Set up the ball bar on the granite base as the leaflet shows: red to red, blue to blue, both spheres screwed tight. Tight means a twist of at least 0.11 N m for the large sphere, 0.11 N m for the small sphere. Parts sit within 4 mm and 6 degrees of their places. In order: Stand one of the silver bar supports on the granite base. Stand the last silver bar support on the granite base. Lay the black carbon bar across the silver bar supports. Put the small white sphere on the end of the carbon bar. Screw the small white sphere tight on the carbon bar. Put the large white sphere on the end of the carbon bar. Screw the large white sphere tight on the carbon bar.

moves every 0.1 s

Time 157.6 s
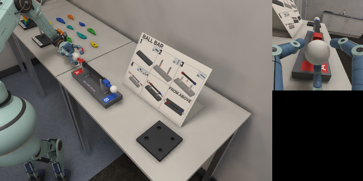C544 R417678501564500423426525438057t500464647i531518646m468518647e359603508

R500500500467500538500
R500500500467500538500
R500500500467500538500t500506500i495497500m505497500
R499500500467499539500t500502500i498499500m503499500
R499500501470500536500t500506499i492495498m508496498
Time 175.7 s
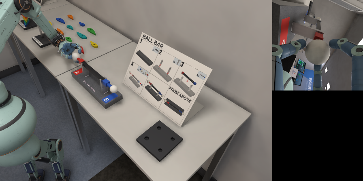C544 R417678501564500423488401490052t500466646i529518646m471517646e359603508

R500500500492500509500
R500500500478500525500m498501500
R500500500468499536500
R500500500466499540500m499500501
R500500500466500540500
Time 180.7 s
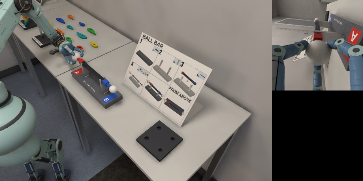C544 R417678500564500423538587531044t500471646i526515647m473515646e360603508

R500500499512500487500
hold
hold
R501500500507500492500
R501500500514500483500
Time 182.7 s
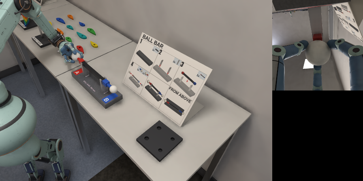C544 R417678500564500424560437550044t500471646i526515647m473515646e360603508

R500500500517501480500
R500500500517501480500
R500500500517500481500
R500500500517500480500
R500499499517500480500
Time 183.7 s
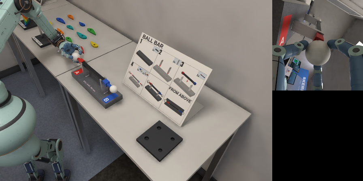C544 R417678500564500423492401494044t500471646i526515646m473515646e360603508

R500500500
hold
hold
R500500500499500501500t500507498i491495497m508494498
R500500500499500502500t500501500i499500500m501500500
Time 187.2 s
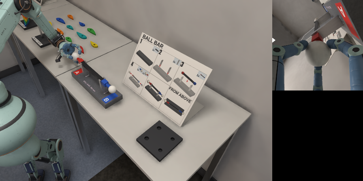C544 R417678500564500423570541558043t500471646i526514646m474516646e360603508

hold
hold
hold
R500500500503500497500
R500500500505500494500
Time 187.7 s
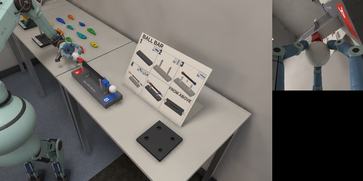C544 R417678500564500423571538560043t500471646i525514646m474515646e360603508

hold
hold
hold
Rt500506498i490498497m509494497
Rt500501500i499500500m501500500
Rt500498500i502501500m498501500
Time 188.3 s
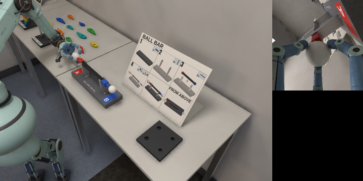C544 R417678500564500423572536560046t500470646i527514647m473517647e360603508

Rt500496500i503502500m496502500
Rt500492500i507505500m493503500
Ri507506500
Ri504504500m496501500
Rt500498500i501501500
hold
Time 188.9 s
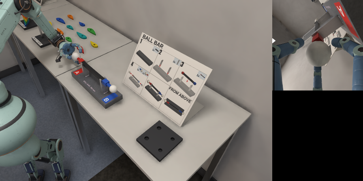C544 R417678500564500423572535560062t500461646i534520647m466519647e360603508

hold
Rt500511500i490494500m510494500
hold
Rt500508500i493496500m507496500
Rt500502499i495497498m505497498
Rt500506497i489494495m511494495
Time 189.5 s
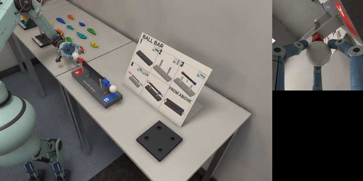C544 R417678500564500423572535560046t500470647i527515647m473515647e360603508

Rt500512495i483490492m517491492
Ri484491493m516492493
hold
R500500500i485492494m515492494
R500500499
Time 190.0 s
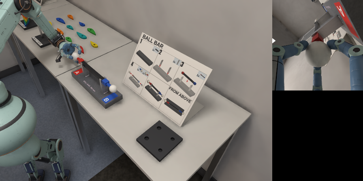C544 R417678500564500423572535560043t500471645i526514646m474514646e360603508

R501500499
R501500499
hold
hold
R501500499
R502500498
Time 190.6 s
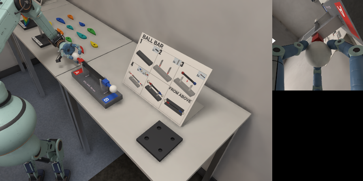C544 R417678500564500423572535560043t500471645i526514646m474514646e360603508

hold
Rt500508498i488494496m512494496
R500500500t500503499i496498499m504498499
Rt500499500i501501500m499501500
Rt500497500i503502500m497502500
Rt500495500i504502500m496502500
Rt500492500i507504500m494504500
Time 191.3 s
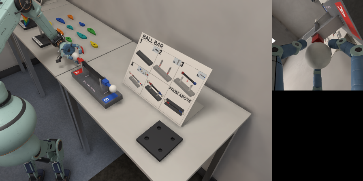C544 R418678499564500423572535560051t500466646i529516646m470516646e360602508

Ri505503500
Rt500496501
hold
hold
hold
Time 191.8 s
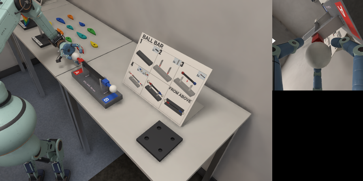C544 R418678499564500423572535560062t500461647i533519646m466519646e360602508

R495500506t500511500i491495501m509495501
R491500510t500512500i490495501m510495501
R493500507t500511500i491495500m510495500
Rt500504499i495497498m505497498
Rt500508496i489493495m511494495
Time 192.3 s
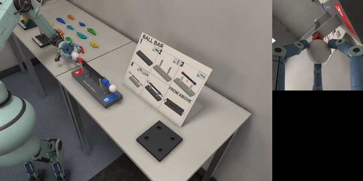C544 R415678502564500423572535560046t500470647i527516647m473516647e358603509

Rt500513494i483490492m517490492
hold
hold
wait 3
R501500500
R501500499
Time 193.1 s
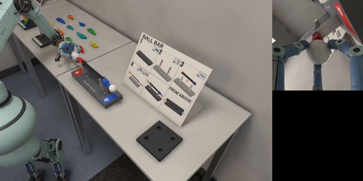C544 R416678502564500423572535560045t500471646i526515646m473515646e359603509

R501500499
hold
R501500499
hold
hold
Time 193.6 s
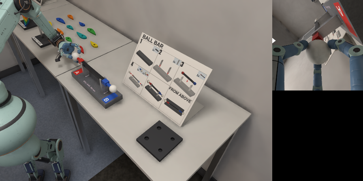C544 R416678501564500423572535560045t500471646i527515646m473515646e359603509

hold
hold
R500500499
R501500499
R501500499
R501500499
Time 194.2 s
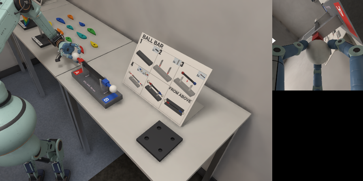C544 R416678501564500423572535560045t500471646i526515646m473515646e359603509

R501500498
hold
R501500499
hold
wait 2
R501500499
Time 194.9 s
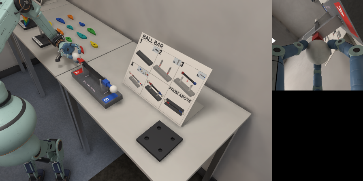C544 R417678501564500423572535560045t500471646i526515646m473515646e359603509

R502500498
hold
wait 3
R501499499
R500498499
R500497500
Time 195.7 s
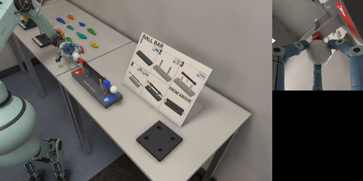C544 R417678500564500423572535560045t500471646i527515646m473515646e360602508

hold
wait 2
R500500500
R499501500
R499502500
R500502501
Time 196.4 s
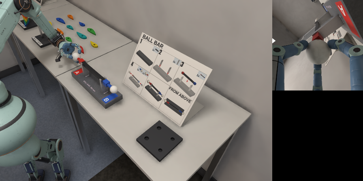C544 R417678500564500423572535560045t500471646i527515646m473515646e359602508

hold
R500500500t500509497i488492495m512493496
Rt500503499i496497499m504498499
Rt500499500i501501500m499500500
Rt500497500i502502500m497501500
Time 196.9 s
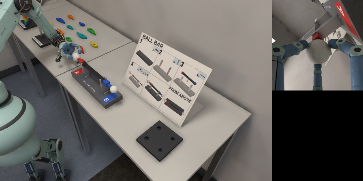C544 R417678500564500423572535560048t500469646i528516647m472516647e360603508

Rt500495500i504502500m496502500
Rt500492500i506504500m493504500
Rt500494500i505503500m495503500
Ri502502500
hold
hold
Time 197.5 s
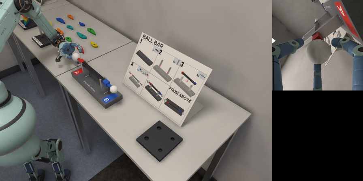C544 R417678500564500423572535560062t500461646i534520647m466519647e360603508

R498500502t500496500i504502500m497502500
R495500506
R491499511
R487497515t500494500i505503500m495503500
R485492518t500491500i508504500m492505500
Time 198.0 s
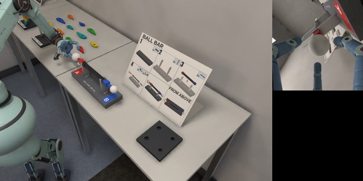C544 R412677506564500423572535560074t500455646i539523647m461522647e357604510

R483486520i507504500
R483479520
R484473519
R486474516
R488477513
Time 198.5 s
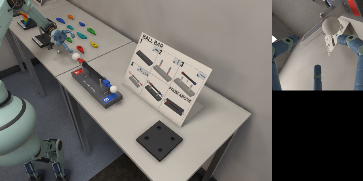C544 R404665516564500423572535560087t500449646i545526647m456526646e350599509

R492483509
R496489505
R498495503
hold
R500500500
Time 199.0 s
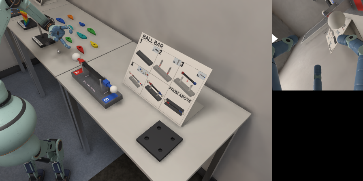C544 R402661518564500423572535560087t500449646i545526647m456526646e349597508

hold
hold
hold
hold
hold
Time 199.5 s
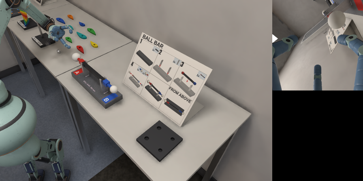C544 R402660518564500423572535560087t500449646i545526647m456526646e349597508

hold
hold
hold
hold
hold
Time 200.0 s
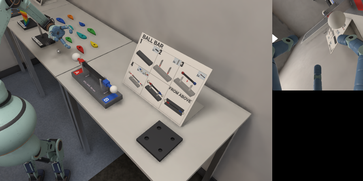C544 R402660518564500423572535560087t500449646i545526647m456526646e349597508

done
